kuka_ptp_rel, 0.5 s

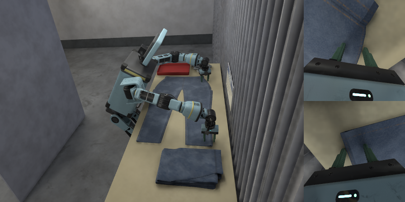R joints -51 146 47 46 123 -69 -86, 653 -429 15, 0 -1 -100, -100 1 0, 53. L joints 114 48 -92 59 90 -82 -60, 616 450 15, 0 0 -100, 95 31 0, 54. Torso joints 364. Base. Camera 602 -1627 1127, -22 81 -54, 97 20 -10

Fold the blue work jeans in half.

R: PTP_REL {A1 1.41, A2 -1.66, A3 -0.64, A4 3.92, A5 -0.91, A6 1.09, A7 1.66}
R: GRIP(33.8)
L: PTP_REL {A1 -0.09, A2 1.45, A3 0.08, A4 2.98, A5 -0.26, A6 -0.04, A7 1.84}
L: GRIP(34.0)
